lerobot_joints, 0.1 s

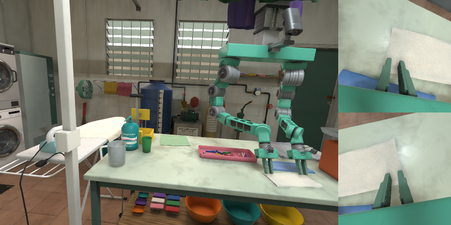R joints -28 -37 33 92 6 -75 -127, 383 -92 11, 48 0 -88, -1 -100 -1, 17. L joints -26 -41 38 90 7 -72 -131, 385 104 11, 48 -1 -88, -1 -100 1, 18. Torso joints 423. Base. Camera 1189 -704 488, -98 5 -18, 4 100 5
{"right_j1.pos": -28.1, "right_j2.pos": -37.1, "right_j3.pos": 33.0, "right_j4.pos": 92.3, "right_j5.pos": 6.4, "right_j6.pos": -74.6, "right_j7.pos": -126.9, "right_grip.pos": 16, "left_j1.pos": -25.8, "left_j2.pos": -40.5, "left_j3.pos": 37.8, "left_j4.pos": 90.0, "left_j5.pos": 6.8, "left_j6.pos": -72.5, "left_j7.pos": -130.6, "left_grip.pos": 17, "t1.pos": 423.3, "forward.pos": 0.0, "left.pos": 0.0, "turn_left.pos": 0.0}

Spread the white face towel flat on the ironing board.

{"right_j1.pos": -28.1, "right_j2.pos": -36.8, "right_j3.pos": 32.5, "right_j4.pos": 91.7, "right_j5.pos": 5.9, "right_j6.pos": -73.6, "right_j7.pos": -127.0, "right_grip.pos": 16, "left_j1.pos": -25.8, "left_j2.pos": -40.1, "left_j3.pos": 37.2, "left_j4.pos": 89.2, "left_j5.pos": 6.4, "left_j6.pos": -71.5, "left_j7.pos": -130.7, "left_grip.pos": 17, "t1.pos": 423.3, "forward.pos": 0.0, "left.pos": 0.0, "turn_left.pos": 0.0}
